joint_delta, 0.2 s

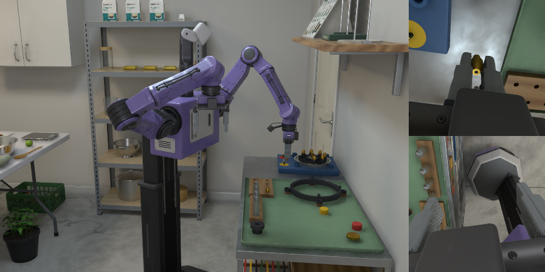R joints 152 73 67 120 65 146 -135, 345 -295 359, 0 0 -100, -81 -59 0, 94. L joints 156 20 -1 121 -18 -44 47, 428 296 115, 0 -1 -100, 36 -93 1, 15. Torso joints 758. Base. Camera 1061 -1536 705, -50 83 -25, 86 51 0

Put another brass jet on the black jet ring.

R499501500502500499501500 L516558423462483471479485 T501 B500500500
